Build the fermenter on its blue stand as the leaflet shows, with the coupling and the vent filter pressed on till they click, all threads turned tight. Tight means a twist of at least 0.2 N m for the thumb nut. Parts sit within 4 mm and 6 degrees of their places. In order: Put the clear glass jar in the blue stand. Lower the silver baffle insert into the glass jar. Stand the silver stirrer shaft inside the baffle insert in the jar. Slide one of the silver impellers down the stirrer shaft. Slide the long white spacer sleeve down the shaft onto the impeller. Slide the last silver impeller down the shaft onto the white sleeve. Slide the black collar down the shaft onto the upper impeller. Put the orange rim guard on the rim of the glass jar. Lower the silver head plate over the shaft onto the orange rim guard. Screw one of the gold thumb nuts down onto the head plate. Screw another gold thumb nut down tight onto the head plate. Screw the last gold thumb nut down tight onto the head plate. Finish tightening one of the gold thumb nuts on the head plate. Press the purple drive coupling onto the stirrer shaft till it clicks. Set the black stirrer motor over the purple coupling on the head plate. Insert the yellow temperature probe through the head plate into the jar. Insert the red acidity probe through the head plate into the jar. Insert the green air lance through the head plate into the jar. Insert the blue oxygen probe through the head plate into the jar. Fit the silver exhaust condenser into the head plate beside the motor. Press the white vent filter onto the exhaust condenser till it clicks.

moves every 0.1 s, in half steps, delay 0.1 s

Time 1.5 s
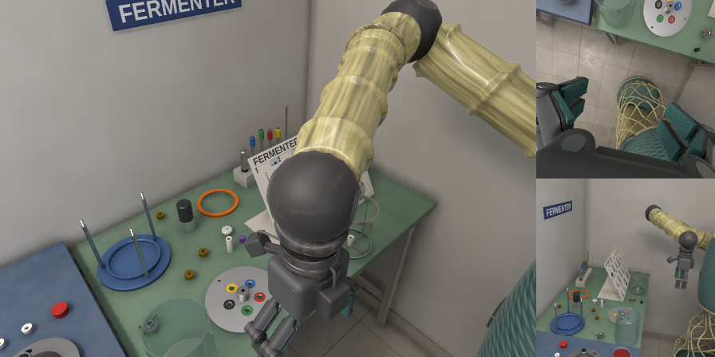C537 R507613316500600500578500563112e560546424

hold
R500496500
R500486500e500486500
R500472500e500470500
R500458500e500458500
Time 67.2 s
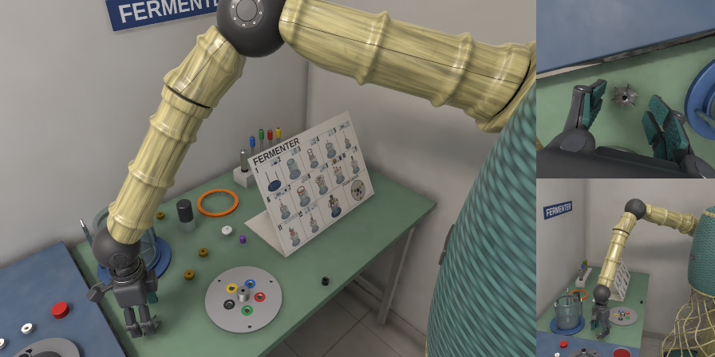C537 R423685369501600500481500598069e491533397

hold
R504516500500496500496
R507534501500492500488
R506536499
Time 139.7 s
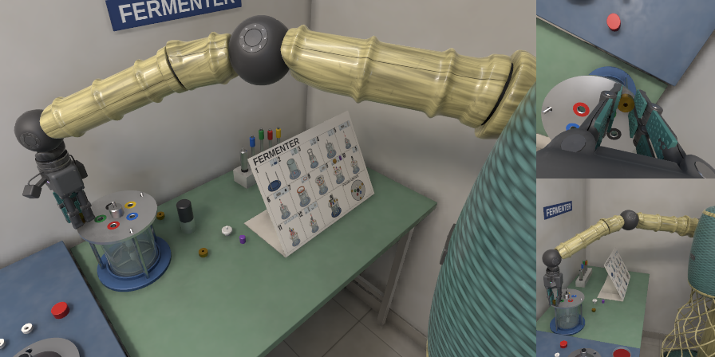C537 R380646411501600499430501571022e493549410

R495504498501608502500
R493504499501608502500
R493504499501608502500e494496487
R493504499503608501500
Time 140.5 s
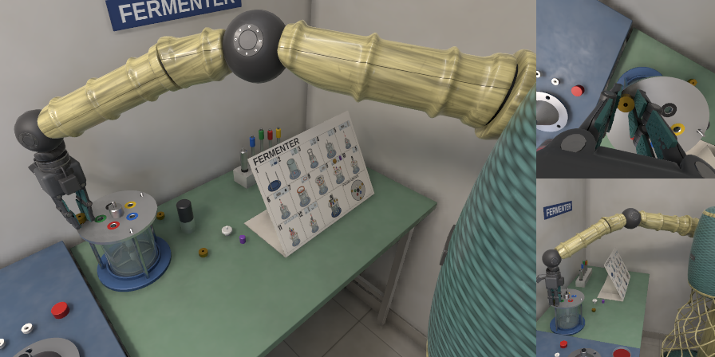C537 R380646411501600499565500576022e491546404

R493502499503608501500e496496484
R493502499503610501500
R493502499503612501500
R495502498503612501500
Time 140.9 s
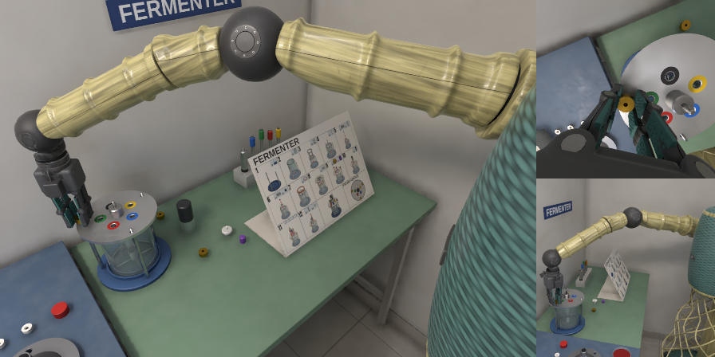C537 R380646411501600499600499497022e490544401

R495502498503614501500
R495502498501614502500
R495502498501612502500
R495502498501592502500
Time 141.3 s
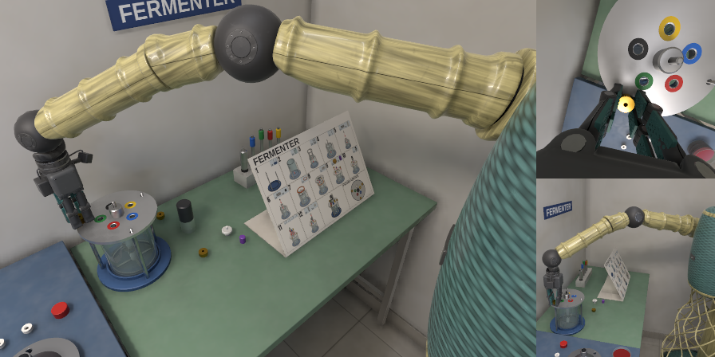C537 R380646411501600499565499424022e489543396

R495502498501566502516
R495502498500536500500
R496502500500514500500
Re502500504
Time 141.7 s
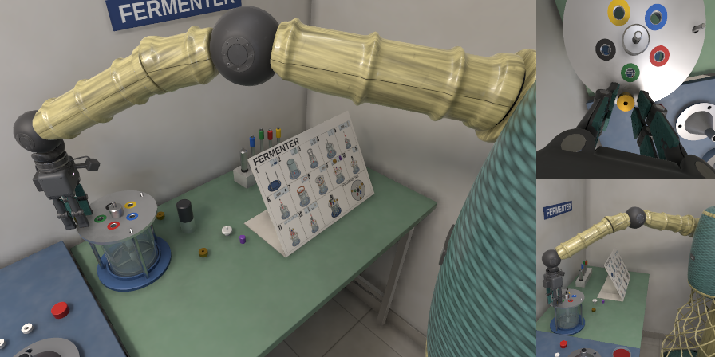C537 R379646411501600499520499402039e488543392

R503496501501496502500
R502498499500458500500
R499500498500414500500e506504526
R500502500500394500500e508508538
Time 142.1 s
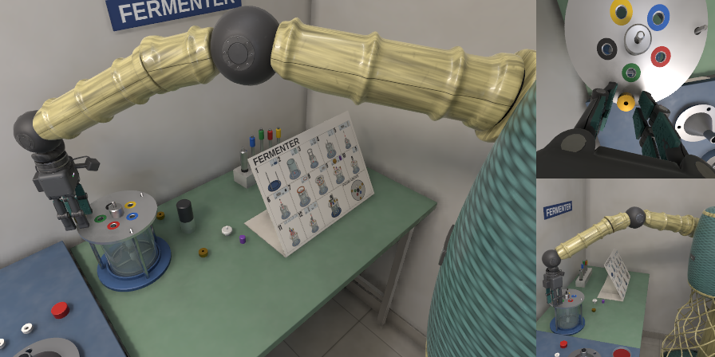C537 R379646411501600499530499405038e488543393

R502498504500390500500
R503500501500388500500
R499500498500388500500e504510521
R499502498500392500500
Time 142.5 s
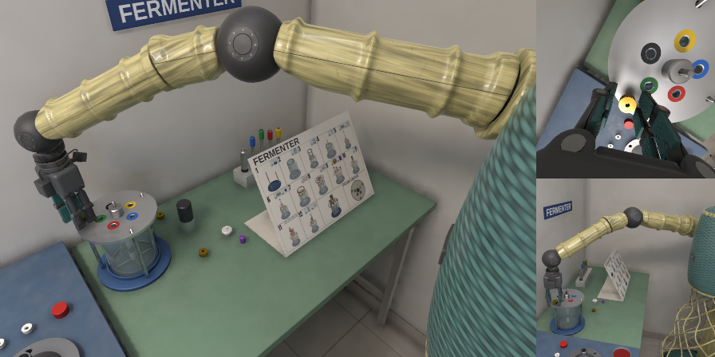C537 R379646412501600500585499448038e490544400

R501500502499394498500
R500498500499394498500
R500498500500392500500e504512521
R500500500500394500500
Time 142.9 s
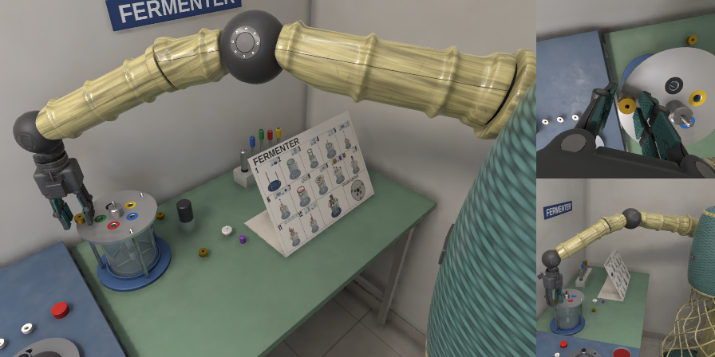C537 R379646411501600499594499535038e491546403

R502502499500394500500
R502502499500394500500
R500500500500394500500
R500500500499396498500e504518516
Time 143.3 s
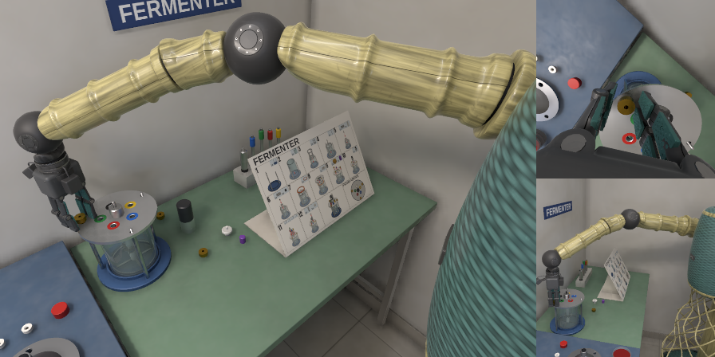C537 R379646411501600500540500592038e492548407

R500500500499396498500
R500500500500394500500
R500500500500394500500
R502500499500394500500
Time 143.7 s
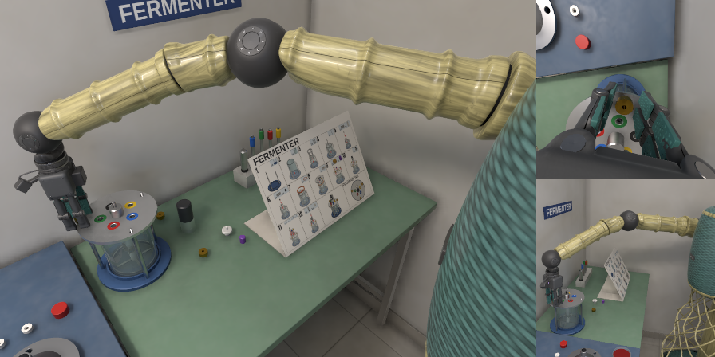C537 R379646411501600500463500593038e492550410

R502500499499394498500e505514513
R500500500499394498500
R500500500498394501500
R500500500498394501500
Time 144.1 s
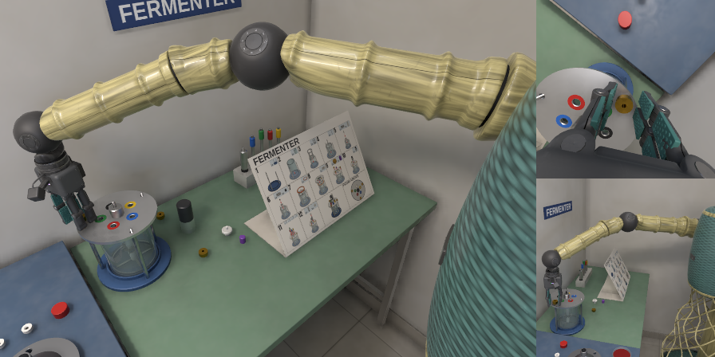C537 R379646411501600500408501539038e493553412

R502500499500394500500e502514513
R502500499500394500500
R500500500500394500500
R499498498500396500500
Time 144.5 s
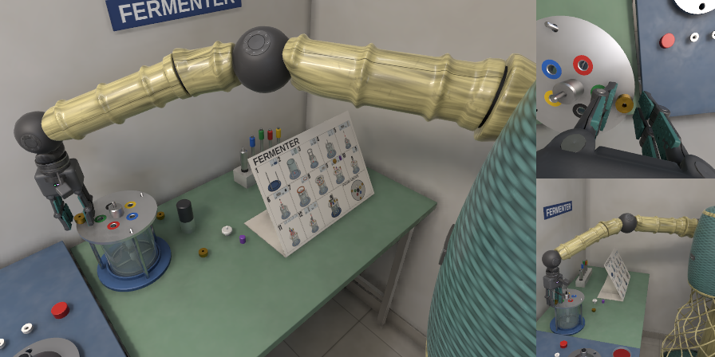C537 R379646411501600499408500461038e494555415

R501500497500394500500e504526516
R502502499499394498500e511548526
R502504504499412498500e510550524
R499500503500436500500
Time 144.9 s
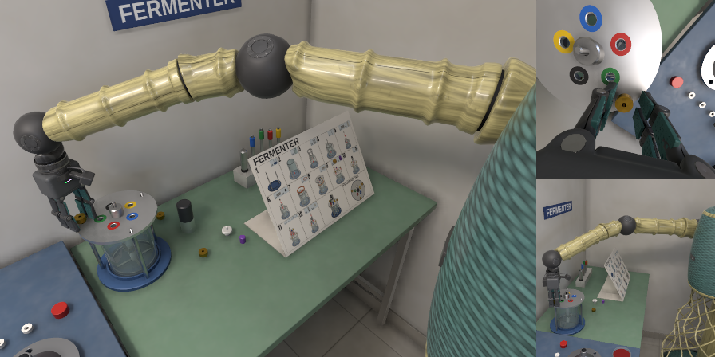C537 R379646411501600500462500407038e495561418

R499500498500462500500
hold
R502500499500498500500
R501502502500500500481
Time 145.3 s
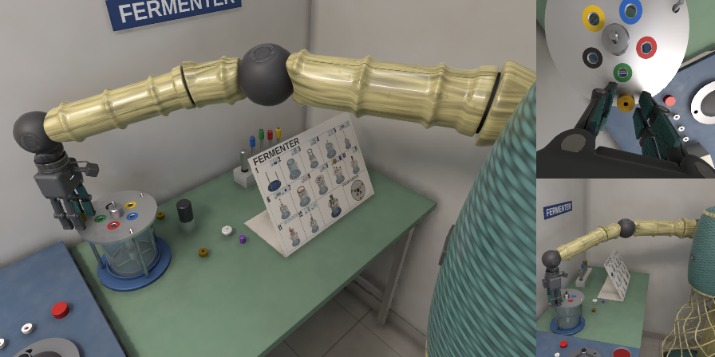C537 R379646411501600500493500400038e496564419

hold
hold
hold
hold
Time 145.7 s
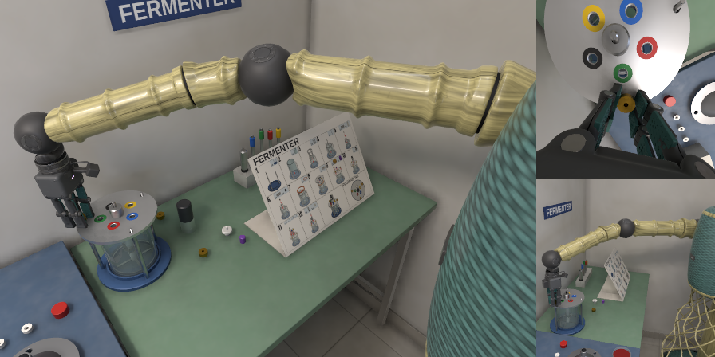C537 R379646411501600500493500400024e496564419

R500498500500500500494
hold
hold
R500498500500544500500
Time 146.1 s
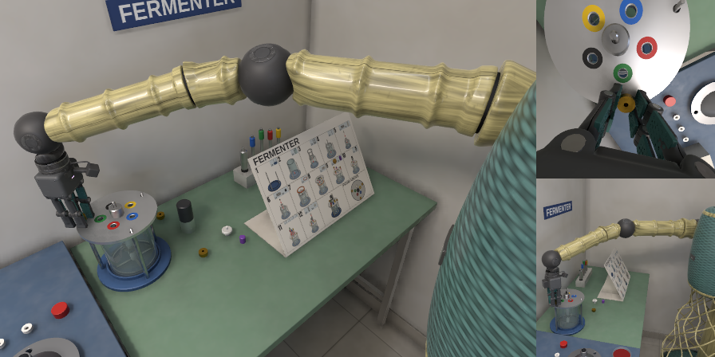C537 R379646411501600500493500400023e496564419

R500498500501588502500
R500498500501606502500
R499498498500604500500
R499498498500604500500e495476487
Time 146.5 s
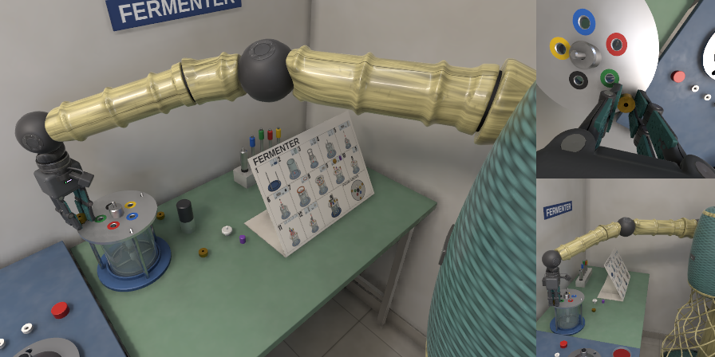C537 R379646412501600499437500422023e496562419

R499498498502606499500
R498498496502606499500
R498496496503606501500e496486493
R496496497501606502500
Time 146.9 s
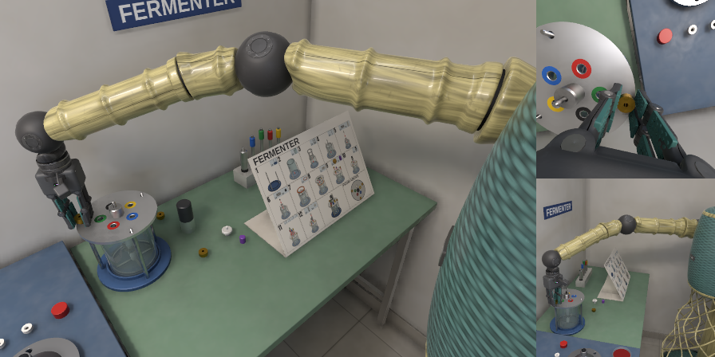C537 R379647412501600499401501490023e495558416

R496496497501604502500
R496496496501606502500e494494492
R494496496501606502500
R494496496499606503500
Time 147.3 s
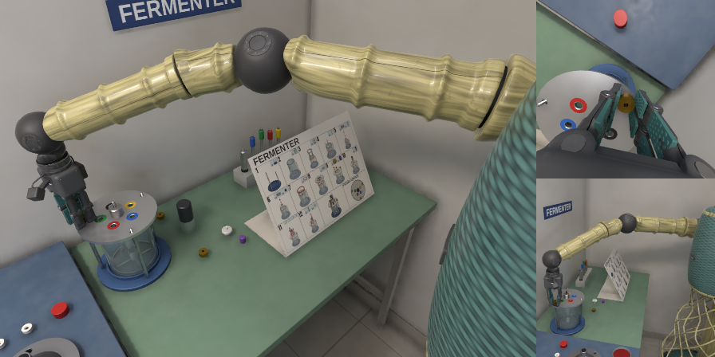C537 R380647412502600500423501563023e494556415

R492496497501606502500
R496496500503606501500
R495496498502606504500e496488493
R495496498501606502500
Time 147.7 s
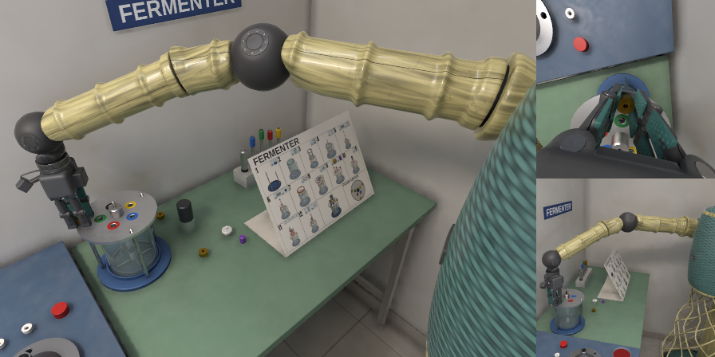C537 R380647411502600499490501600022e493553413

R496496500501606502500
R495496498503606501500e498486487
R493496499503606501500
R494494501503606501500
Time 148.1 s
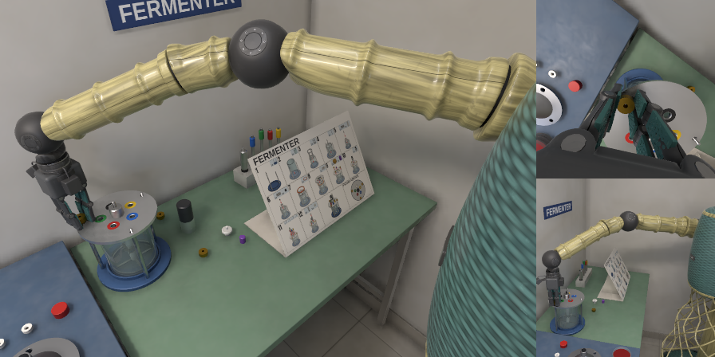C537 R380647411502600499564500577022e493551411

R494494501504606503500e494488487
R496494500503606501500
R496494500503606501500
R496494500503606501500
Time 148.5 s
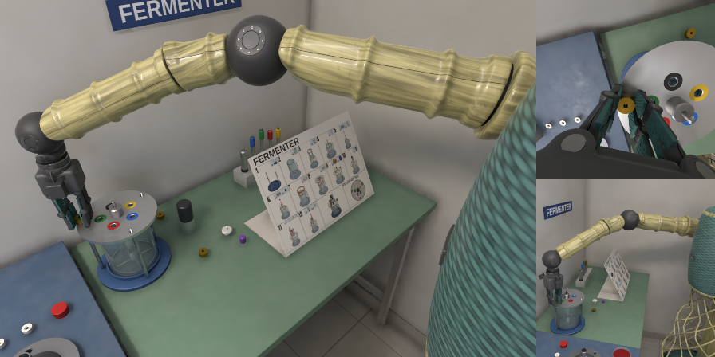C537 R379647411501600499600499509022e492549409

R496494500503606501500e497490486
R496494500503606501500
R496494500501606502500
R495494498501608502500
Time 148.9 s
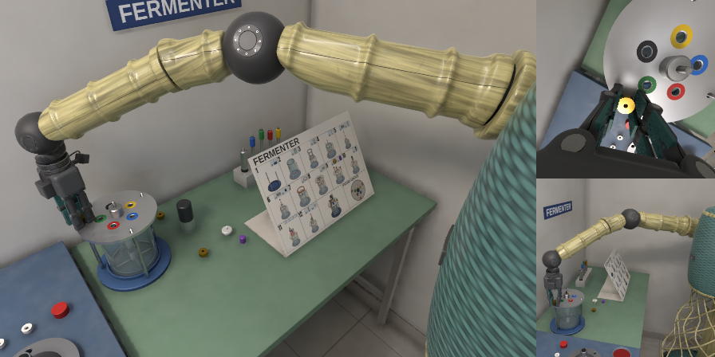C537 R379647411501600499576498435022e491547406

R495494498503594501500
R495494498503572501515
R496492500501542502500
hold
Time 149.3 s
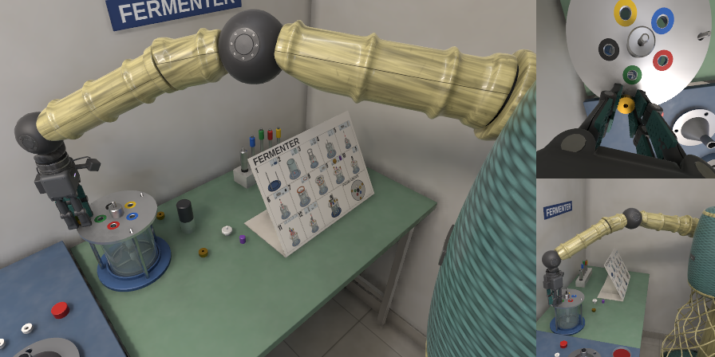C537 R379647411501600499524499403027e490546401

R500500500
hold
R499500498500466500500
R501500497500422500500
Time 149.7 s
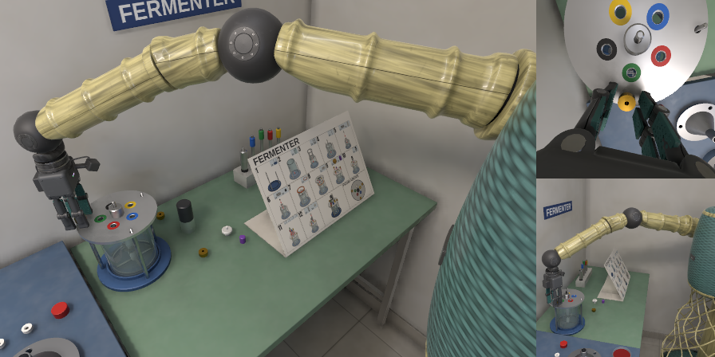C537 R379646411501600499524499403037e490545401

R502500499500396500500
R500500500500390500500
R501500502500390500500e504510521
R501500502500394500500
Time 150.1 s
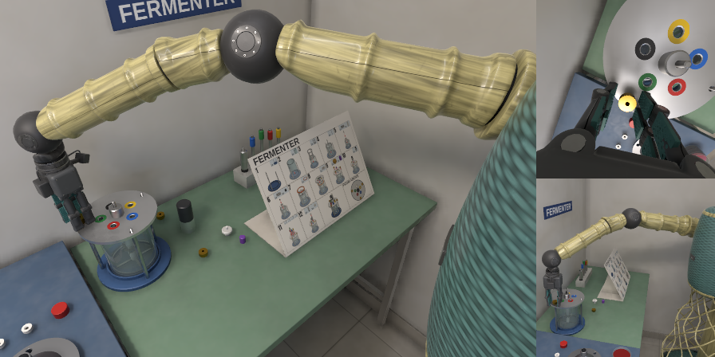C537 R379646411501600500584499446037e491546403

R500500500500394500500
R502500499499394498500
R500500500499396498500e506516517
R500500500500394500500
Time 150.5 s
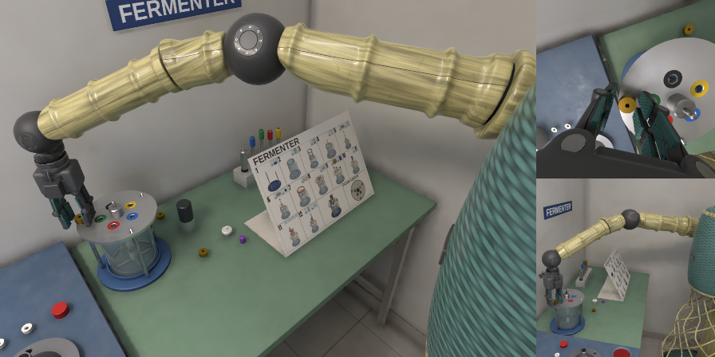C537 R379646411501600499598499522037e492548407

R500500500500394500500
R502500499500394500500
R502500499500394500500e504512516
R500500500500396500500
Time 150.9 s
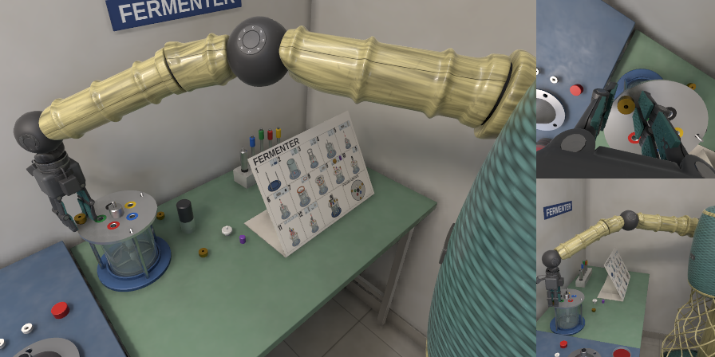C537 R379646411501600500553500585037e492550410

R500500500500396500500
R499498498500394500500
R501500497499394498500e505516511
R500500500499396498500
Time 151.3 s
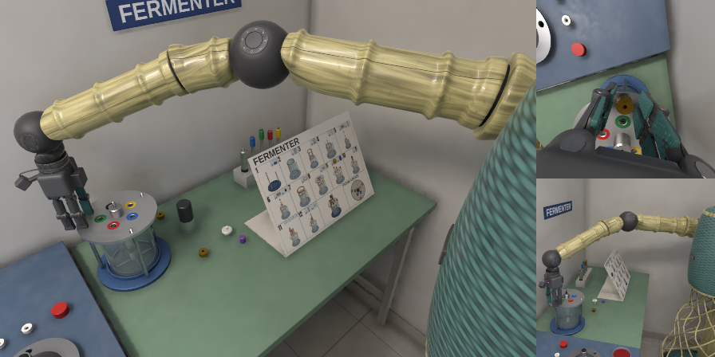C537 R379646411501600500477500597037e493552412

R499500503500394500500
R501500502500394500500
R502498499500394500500e504512513
R501500497500394500500
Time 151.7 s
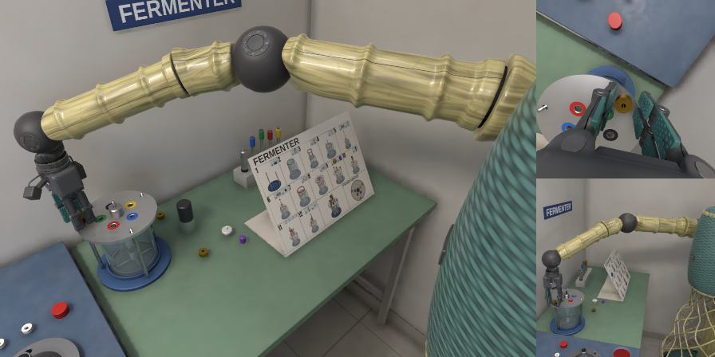C537 R379646411501600500415501552037e494555414

R500500500500394500500
R500500500500396500500
R500500500499394498500
R500500500499394498500e503516505
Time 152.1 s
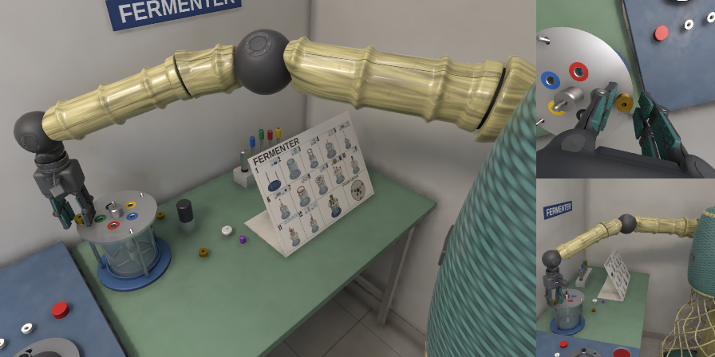C537 R379646411501600500403501476037e494556416

R500500500500396500500
R500500500498396501500
R501500497497394499500e507530514
R501500497500406500500
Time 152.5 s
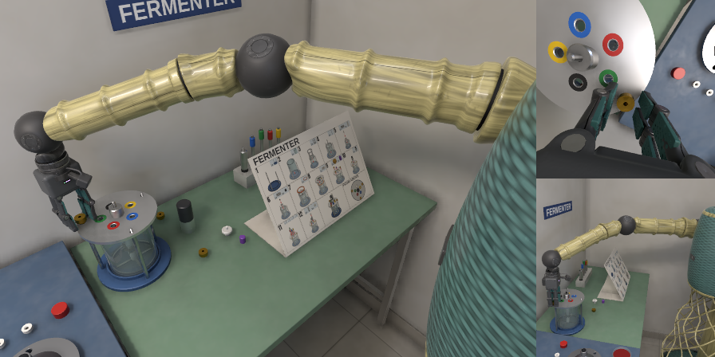C537 R379646411501600500440500420037e495559417

R501504502500426500500
R501500502500452500500
Re503520505
R499498498500496500500
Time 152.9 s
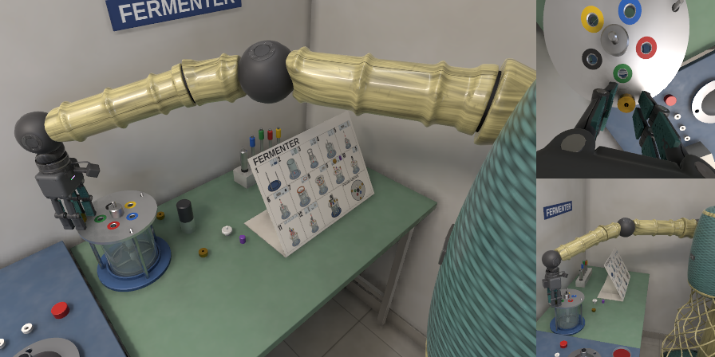C537 R379646411501600500493500400037e496562419

R500500500
R500500500500500500482
hold
hold
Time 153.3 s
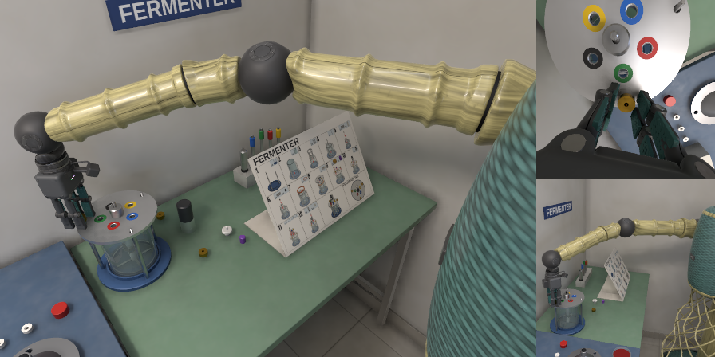C537 R379646411501600499493499400024e496563419

hold
hold
R500500500500500500494
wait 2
R500498500500544500500
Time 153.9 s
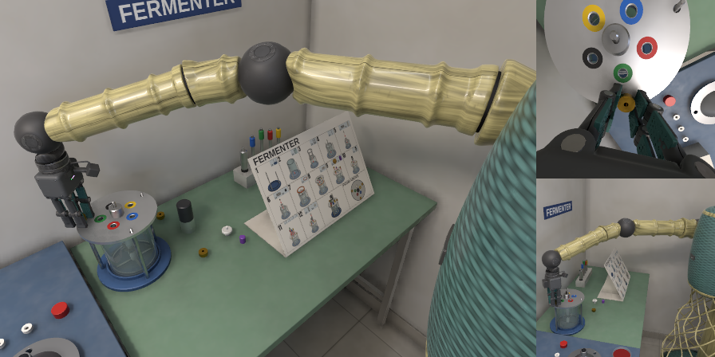C537 R379646411501600499493499400024e496563419

R500498500500588500500
R500498500500604500500
R499498498502604499500
R499498498502606499500
